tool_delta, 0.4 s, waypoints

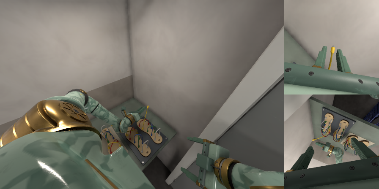R 175 402 136, -31 76 57, -37 46 -81, 100. L 5 536 492, 63 6 77, 65 -59 -48, 26. Base. Head 46 39. Camera 708, 0 63 78, 100 0 0

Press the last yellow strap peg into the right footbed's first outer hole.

R500500500 L489506526497501503500
